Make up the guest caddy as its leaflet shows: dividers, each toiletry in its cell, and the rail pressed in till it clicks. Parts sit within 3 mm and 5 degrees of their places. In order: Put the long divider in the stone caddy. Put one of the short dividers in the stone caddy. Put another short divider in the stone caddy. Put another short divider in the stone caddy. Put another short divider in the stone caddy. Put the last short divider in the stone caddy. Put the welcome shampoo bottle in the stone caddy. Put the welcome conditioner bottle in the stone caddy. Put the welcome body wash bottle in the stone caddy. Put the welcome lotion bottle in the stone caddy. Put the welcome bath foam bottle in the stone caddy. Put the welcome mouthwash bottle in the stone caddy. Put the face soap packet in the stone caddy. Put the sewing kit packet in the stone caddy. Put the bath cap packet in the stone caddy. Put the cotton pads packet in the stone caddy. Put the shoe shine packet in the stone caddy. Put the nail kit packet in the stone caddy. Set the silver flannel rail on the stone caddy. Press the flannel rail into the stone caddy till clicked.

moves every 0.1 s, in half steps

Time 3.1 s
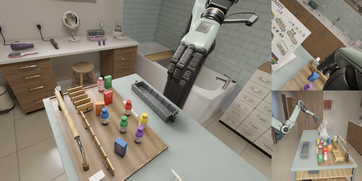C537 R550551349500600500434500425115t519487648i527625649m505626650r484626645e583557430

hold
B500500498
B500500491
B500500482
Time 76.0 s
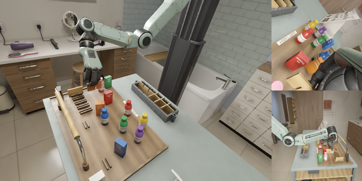C537 R454600393479597485559500419000t519546648i530566650m508565650r486551568e519563466

R596494522499498497500
R600494522
R601496520500500496500t500511496
R600496517
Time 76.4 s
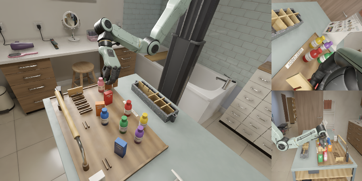C537 R478599399480597484560498420000t519546648i530566650m508566650r486551568e534574473

R600496517
R601496515499500497500
R601498515499502497500
R601498515499502497500
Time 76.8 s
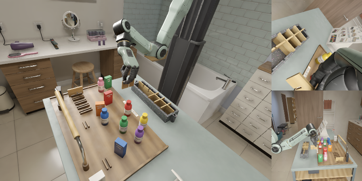C537 R500598402481597483559498419000t519546648i530566650m508566650r486551568e550582480

R601500515500502496500
R594500515
R586502513499500497500
R566504510
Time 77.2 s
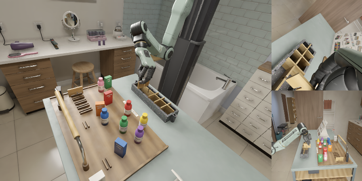C537 R519598405482597483558497418000t519546648i530566650m508566650r486551568e564586488

R545506507
R523506504
R506504501
hold
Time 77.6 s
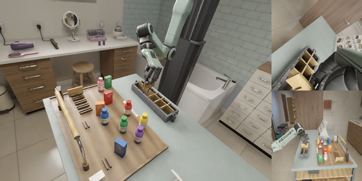C537 R528599407482597483558496418000t519546648i530566650m508566650r486551568e569587491

hold
R502506501497498503500
R504514502492494507500
R504518502493496510500
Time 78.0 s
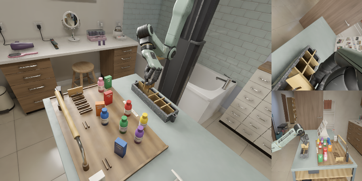C537 R528600407481596481559495419000t519546648i530566650m508566650r486551568e570587493

R503520503494498508500
R502518501496500505500
R502514501
R504508502
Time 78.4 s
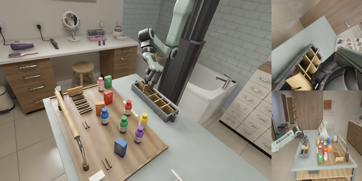C537 R528604407477594477560495420000t519546648i530566650m508566650r486551568e574587497

R504504502
R498504499505500494500
R494508495508500488500
R492506494507500490500
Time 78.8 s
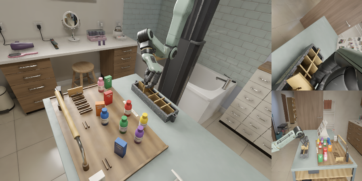C537 R528606407481596480560495420000t519546648i530566650m508565650r486551568e572587495

R496502498
hold
hold
hold
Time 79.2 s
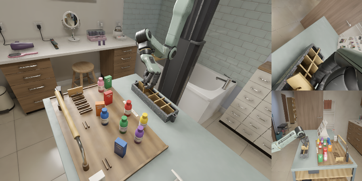C537 R528606407483597481560495420000t519546648i530566650m508565650r486551568e571587494

hold
R498506499
R500512500
R500516500500498500500t499511497m500493497
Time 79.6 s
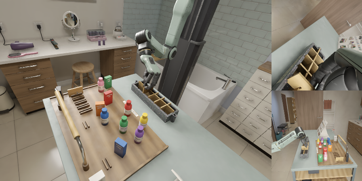C537 R528607406483597481560495420000t519546648i530566650m508565650r486551568e571587494

R500516500
R500510500
hold
hold
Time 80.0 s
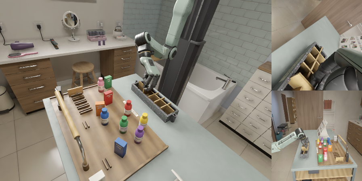C537 R528610406483597481561495421000t519546649i530566650m509565650r486551568e572587495

hold
R500512500
R500524500499502502500
R500522500
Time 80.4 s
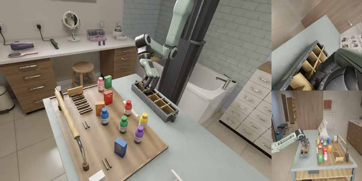C537 R528613406482597481560495420000t519546649i530566650m509565650r486551568e573587495

R500512500
R500506500
hold
hold
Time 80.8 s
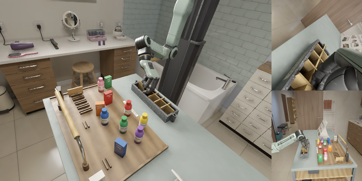C537 R528614406482596481560495420000t519546649i530566649m509565650r486551568e573587496

hold
Rt500505498i500498499m499496498
Rt501500500i500499500m500499500
Rt500499500i500501500m500501500
hold
Rt499500500i500502500m500501500
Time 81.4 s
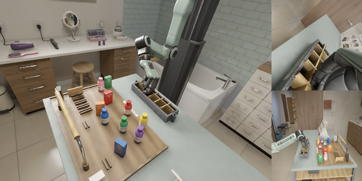C537 R528614406482596481560495420004t519544649i531567650m509567650r486551568e573587496

Rt500499500i500502500m500502500
Rt500495500i500506500m500506500r500500501
Rt500494500i500509500m500507500r500498505
Ri500509500r500499506
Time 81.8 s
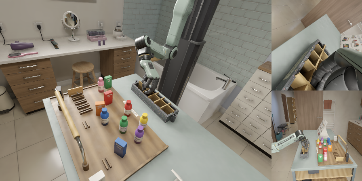C537 R528614406482596481560495420013t519540649i530572649m509572650r486551569e573587496

Rt501498500i500507501r500499506
Rr500499506
Rr500499505
Rr500499504
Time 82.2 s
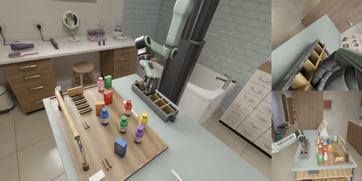C537 R528614406482596481560495420019t520539649i530579650m509574650r486549577e573587496

Ri501500500
Ri501499500
Ri501498500
hold
R500492500i500498500
R499476502i500498500
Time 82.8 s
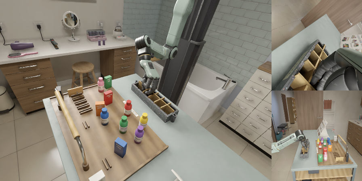C537 R528614406482596481560495420018t520538649i531577650m509574650r486548579e573587496

R491470500
R473474496i500498500
R448476494
R421472490
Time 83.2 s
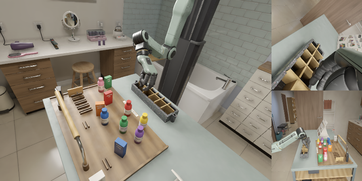C537 R524608406482596481560495420017t520538649i531575650m509574650r486548579e568587491

R406470490503498499500
R399470489
R397472490502498501500
R397476490
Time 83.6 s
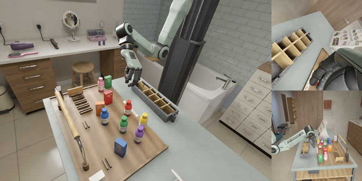C537 R500601404483597481561496421017t520538649i531575650m509574650r486548579e550582480

R398478488
R396480487501500503500
R396482487503500503500
R396480487
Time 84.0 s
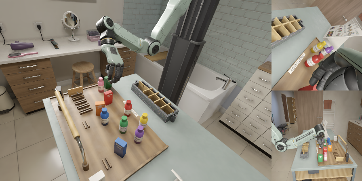C537 R476597401482597483562497421017t520538649i531575650m509574650r486548579e532573473

R398476488501502503500
R398474488501504503500
R400474487501504503500
R402474488
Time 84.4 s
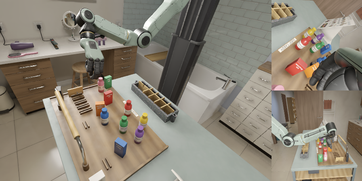C537 R456592398482597484561498420017t520538649i531575650m509574650r486548579e514559467

R407474488501502503500
R416476490503504503500
R427480491
R442486491
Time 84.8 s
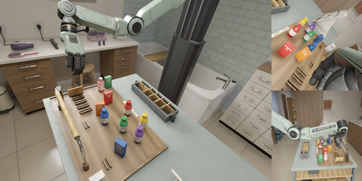C537 R434586396481597486559500419017t520538649i531575650m509574650r486548579e499541463

R455490493
R473496496
hold
hold
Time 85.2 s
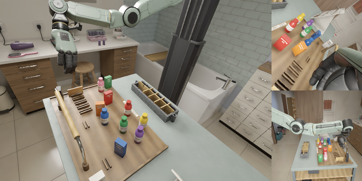C537 R427585395481597486559500419017t520538649i531575650m509574650r486548579e494532461

hold
R501504498
R500514500e500514500
R500530500e500532500
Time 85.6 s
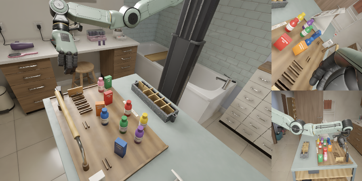C537 R427586395480597486559500419017t520538649i531575650m509574650r486548579e494534461

R500544500e500542500
R500550500e500542500
R500544500e500540500
R500540500e500538500
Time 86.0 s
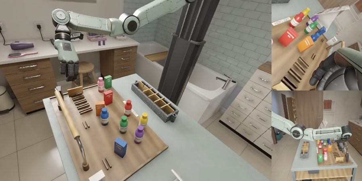C537 R428596395480597486559500419017t520538649i531575650m509574650r486548579e495543461

R500536500e500538500
R500538500e500538500
R500536500e500538500
R500530500e500538500
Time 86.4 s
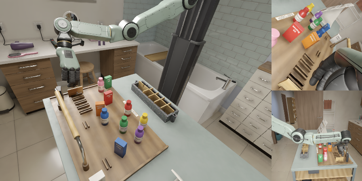C537 R428604395480597486559500419017t520538649i531575650m509574650r486548579e495551461

R500516500e498530499
hold
hold
hold
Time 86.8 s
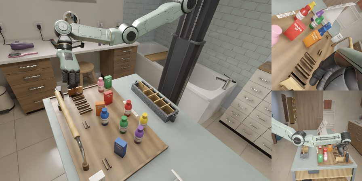C537 R427607395480597486559500419017t520538649i531575650m509574650r486548579e494555461

hold
R500504500
R500516500
R503526499
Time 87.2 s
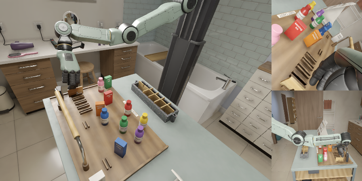C537 R427609395480597486559500419017t520538649i531575650m509574650r486548579e494555461

R503530499
R500528500
R500520500
R500510500
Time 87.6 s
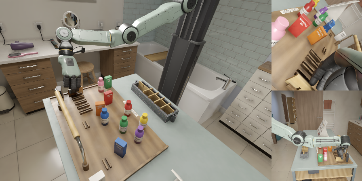C537 R428615395480597486559500419017t520538649i531575650m509574650r486548579e495555461

R500504500
hold
R500500500
hold
Rt500502500i500497500m499497500
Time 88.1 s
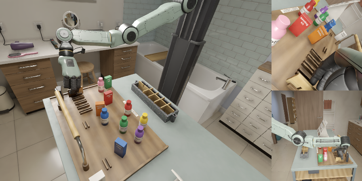C537 R428615395480597486559500419017t520538649i531574650m509574650r486548579e495555461

Rt500505500i500494500m499494500
Rt500505500i500493500
Rt500505500i499493500m500494500
Rt500505500i499493500m500494500
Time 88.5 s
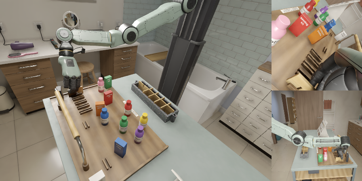C537 R428615395480597486559500419004t520544649i531567651m508567651r486548579e495555461

Rt500505500m500494500
Rt500503499i500497499m500499499
Rt501508497i499496498m500498498r500500498
Rt501513495i499494497m500496496r500500496
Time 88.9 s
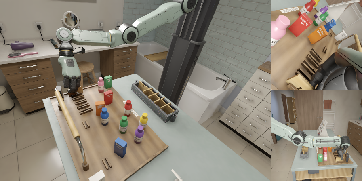C537 R428615395480597486559500419001t520545649i531565651m508566650r486549578e495555461

Rt501513495m500494497
Rt501513496i498492497m499493497r500500497
Rr500500497
Rr500500497
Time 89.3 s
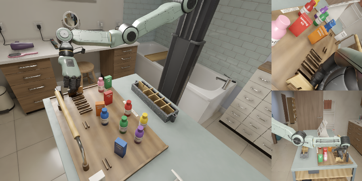C537 R428615395480597486559500419000t520546649i531565650m508565650r486549574e495555461

Rr500501497
Rm500494497r500501497
hold
R500492500r500501497e500492500
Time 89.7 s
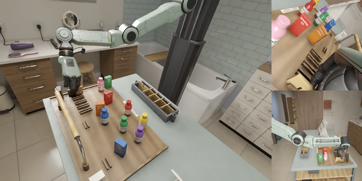C537 R428615395480597486559500419000t520546649i531565650m508565650r486550570e495555461

R500478500e500478500
R500464500e500464500
R502454501r500502499e500458500
R502446501e500458500
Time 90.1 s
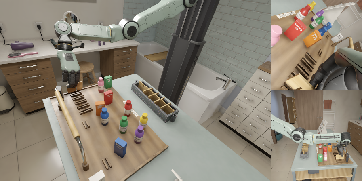C537 R428606395480597486559500419000t520546649i531565650m508565650r486551568e495549461

R500450500e500458500
R500458500e498458499
R500460500e500458500
R500460500e500458500
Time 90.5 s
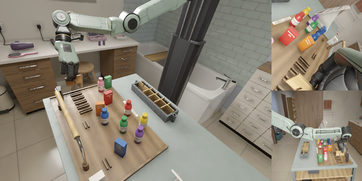C537 R428596395480597486559500419000t520546649i531565650m508565650r486552568e495539461

R500458500e500458500
R500458500e500458500
R500460500e500458500
R500468500e500458500
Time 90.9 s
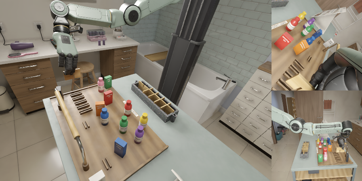C537 R428587395480597486559500419000t520546649i531565650m508565650r486552568e495530461

R500478500e500464500
hold
hold
hold
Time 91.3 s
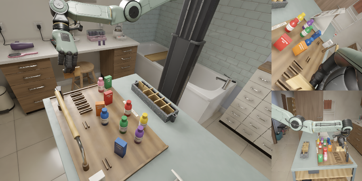C537 R428585395480597486559500419000t520546649i531565650m508565650r486552568e495525461

hold
hold
R517498506
R536498512
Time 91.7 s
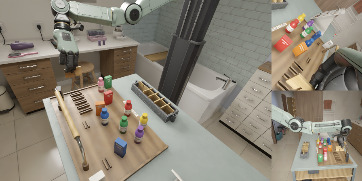C537 R430585396480597486559500419000t520546649i531565650m508565650r486552568e496528462

R550502516
R557502520
R562504519
R570508521499500497500
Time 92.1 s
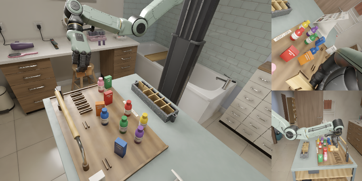C537 R443585400480597485559500419000t520546649i531565650m508565650r486552568e507544466

R580510523
R588510525499500497500
R595510524
R599512519500500496500
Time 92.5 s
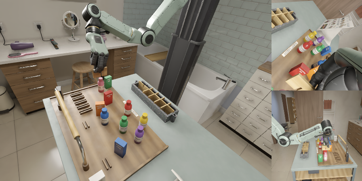C537 R463588406480597484558499419000t520546649i531565650m508565650r486552568e522559472

R599514514
R599516514499500497500
R601518515499500497500
R600518517499500497500
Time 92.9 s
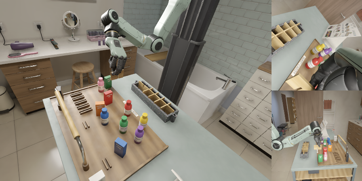C537 R485591409481597484558498418000t520546649i531565650m508565650r486552568e539570478

R600518517499500497500
R597520518
R597520518
R593518518499500497500
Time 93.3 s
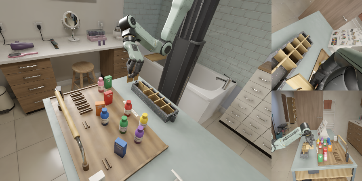C537 R507595413482597483557497418000t520546649i531565650m508565650r486552568e557577487

R587518518
R569516516
R550514512
R528510506
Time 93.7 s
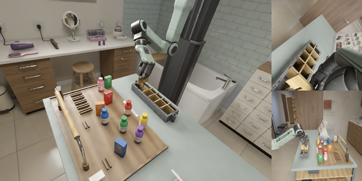C537 R520598416482597483557496418000t520546649i531565650m508565650r486552568e570580495

R510504502501500498500
hold
hold
R500502500
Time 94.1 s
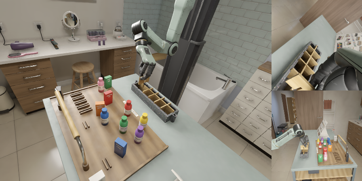C537 R521599417482597483557496418000t520546649i531565650m508565650r486552568e571580495

R502510501497500501500
R504520502496500505500
R504524502494500508500
R502520501494500508500
